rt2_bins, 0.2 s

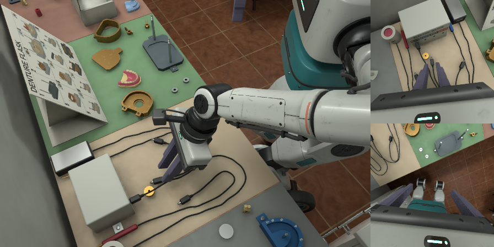R 305 -1 1041, 0 0 -100, 0 -100 0, 128. L 463 381 836, 40 14 -91, 33 -94 -1, 25. Camera 387 670 1501, 5 -54 -84, -100 -6 -2

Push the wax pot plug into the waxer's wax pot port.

0 128 128 128 128 128 128 0 131 129 122 128 127 126 213
